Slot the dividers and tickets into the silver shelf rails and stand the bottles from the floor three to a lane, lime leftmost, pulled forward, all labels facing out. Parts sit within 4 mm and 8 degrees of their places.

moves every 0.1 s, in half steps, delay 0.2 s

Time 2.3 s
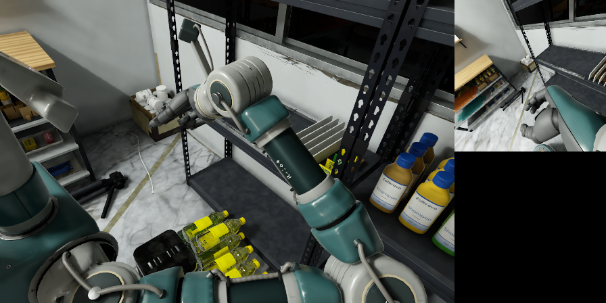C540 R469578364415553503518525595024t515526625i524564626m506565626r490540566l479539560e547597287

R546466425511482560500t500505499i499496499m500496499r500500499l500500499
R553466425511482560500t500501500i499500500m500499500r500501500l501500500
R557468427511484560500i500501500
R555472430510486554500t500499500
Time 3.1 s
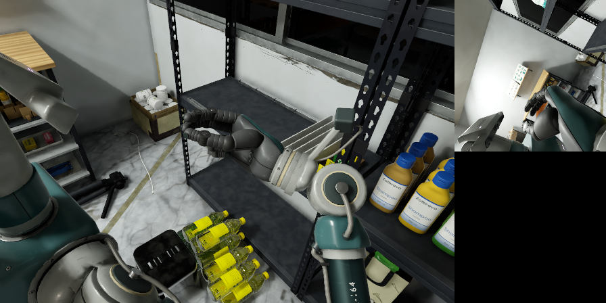C540 R491560329407468482480503598015t515532624i524562625m506562625r490541566l479539560e534626246

R578474423510488550500
R583474421508490549500
R582476423508490546500e455562497
R571480435506492538500e465544496
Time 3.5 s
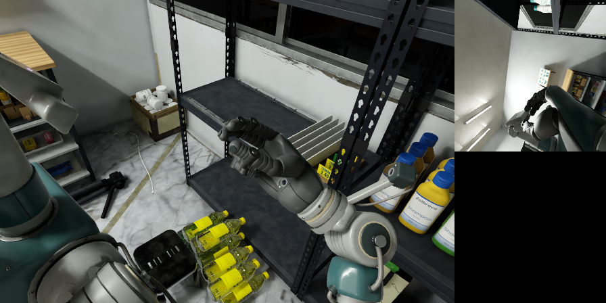C540 R507553313425439473474488596015t515532624i524562625m506562625r490540566l479539560e524642244

R554486451504494528500e476530498
R532494473504496516500e486518501
R511498490503498506500
hold
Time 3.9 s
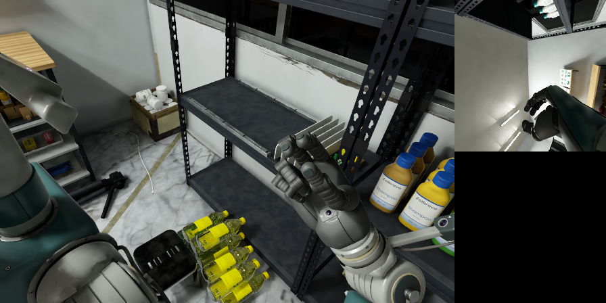C540 R522549300444424467474478594015t515532624i524562625m506562625r490540566l479539560e519648243

hold
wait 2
R496498500
R493498500
hold
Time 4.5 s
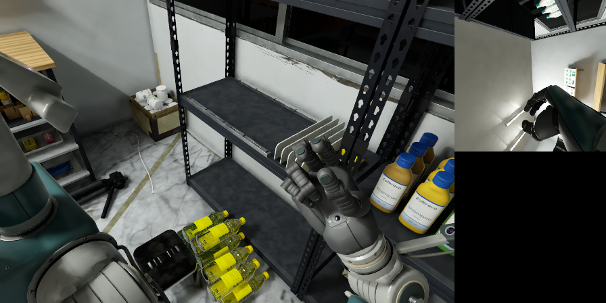C540 R523548299445424466474477594015t515532624i524562625m506562625r490540566l479539560e519649243

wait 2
B500500501
B500499504
B500498509
B500496516
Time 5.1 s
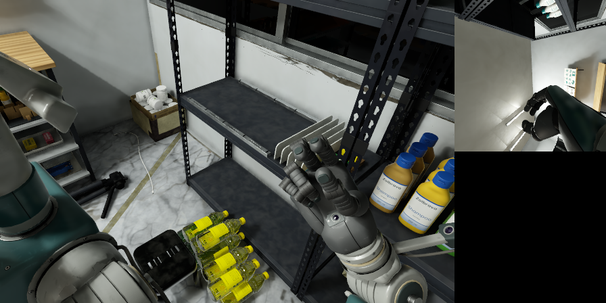C540 R522548299445424466474477594015t515532624i524562625m506562625r490540566l479539560e519649244

B499495522
B499493527
B499492532
B499491537
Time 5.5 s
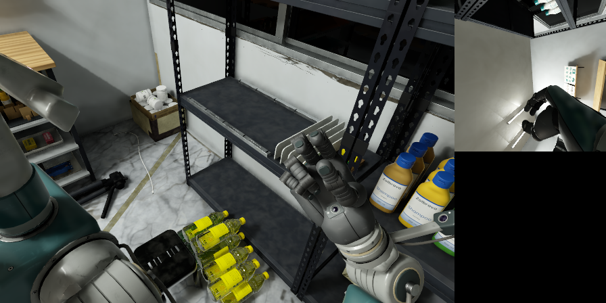C540 R523548304447424463469477592015t515532624i524562625m506562625r490540566l479539560e524649248

B499490542
B499489547
B499487552
B499486557
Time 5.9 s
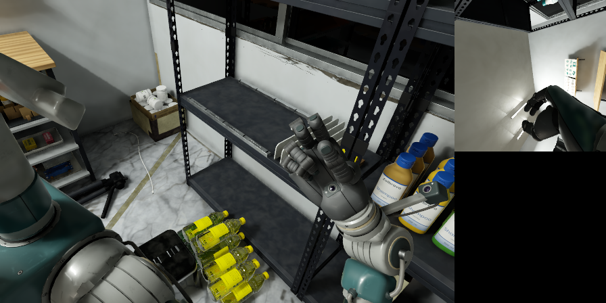C540 R525548312452424457458477588015t515532624i524562625m506562625r490540566l479539560e533649259

B499485561
B499485564
B499484568
B499483571
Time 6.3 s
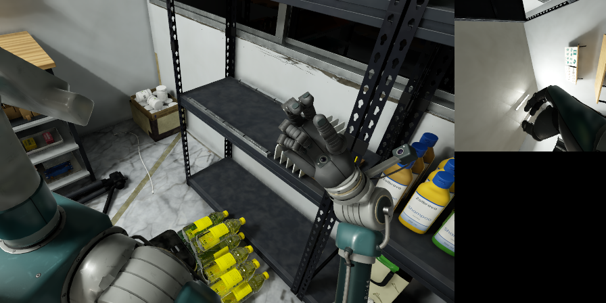C540 R526548324459424450445477581015t515532624i524562625m506562625r490540566l479539560e541649270

B499482575
B499481577
B499480580
B499480581
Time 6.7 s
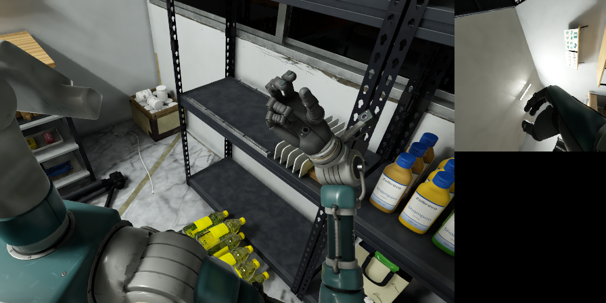C540 R524548341470424443429477567015t515532624i524562625m506562625r490540566l479539560e550649292

B500480583
B500480584
B499480585
B499480586
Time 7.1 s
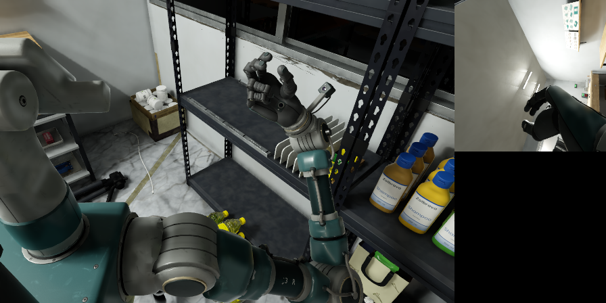C540 R517548362487424437414477545015t515532624i524562625m506562625r490540566l479539560e555649325

B499479586
B499479586
B499480585
B499480584
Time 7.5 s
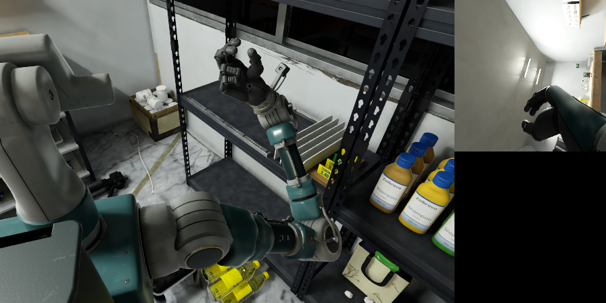C540 R506548377502424435406477524015t515532624i524562625m506562625r490540566l479539560e553649346

B499480582
B499480581
B499481578
B499482576
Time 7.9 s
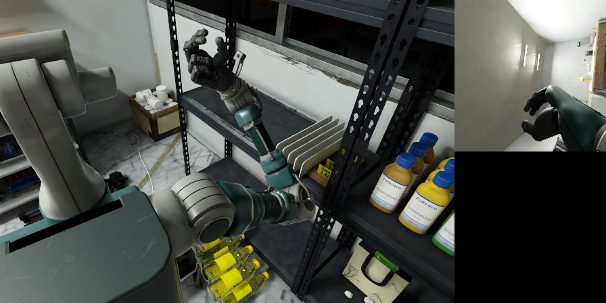C540 R491548390518424438403477500015t515532624i524562625m506562625r490540566l479539560e544649372

B499483573
B499483570
B499484567
B499485563
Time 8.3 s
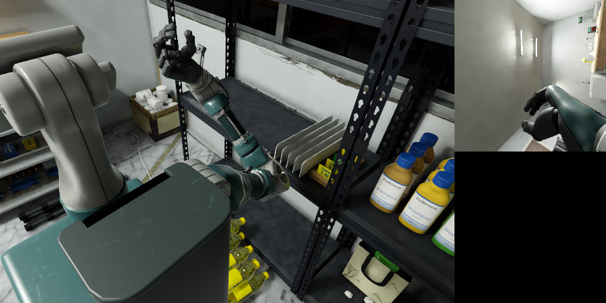C540 R474548398532424444405477477015t515532624i524562625m506562625r490540566l479539560e530649393

B499486559
B499487554
B499488550
B499489545
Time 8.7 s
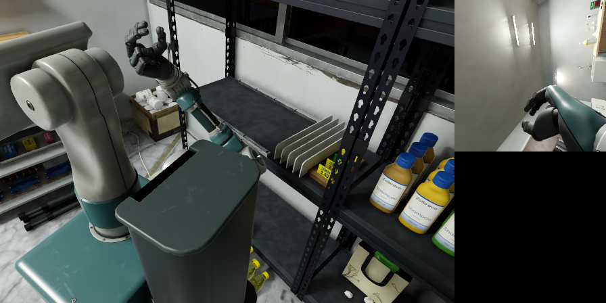C540 R458548402543424452412477458015t515532624i524562625m506562625r490540566l479539560e512649411

B499490540
B499492535
B499493530
B500494524
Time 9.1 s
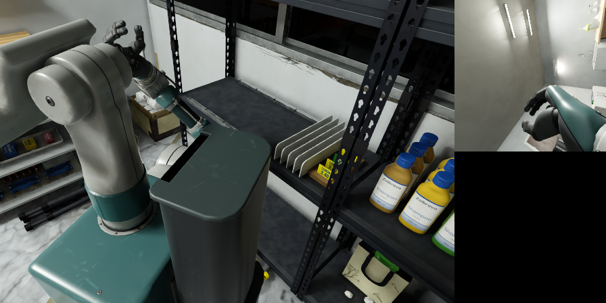C540 R448548403549424458419477446015t515532624i524562625m506562625r490540566l479539560e500649418

B500495519
B500497513
B499498507
hold
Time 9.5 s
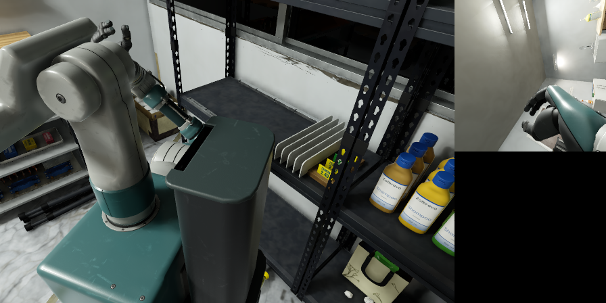C540 R442548403552424462423477441015t515532624i524562625m506562625r490540566l479539560e495649421

hold
hold
hold
R502502497
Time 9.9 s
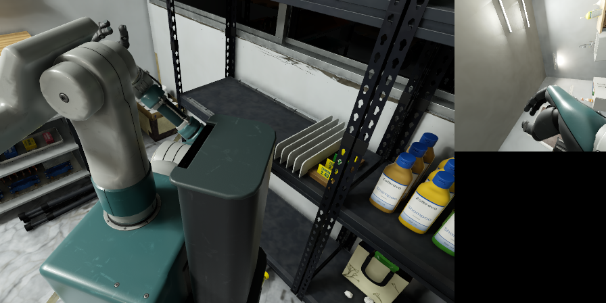C540 R442548403552424462423477440015t515532624i524562625m506562625r490540566l479539560e494649421

R502514497e501516498
R502530497e500532500
R501542498e501544498
R501546498e502546497
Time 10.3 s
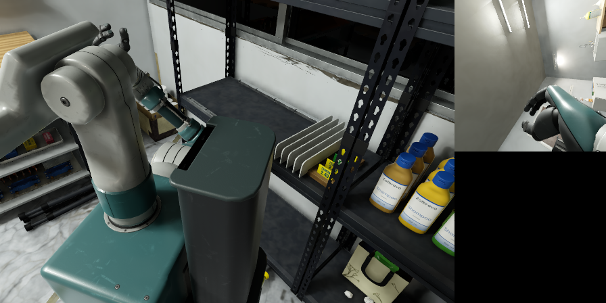C540 R442552403552424462423477440015t515532624i524562625m506562625r490540566l479539560e495652421

R502544497e501544498
R502532497e498536503
Re498520503
hold
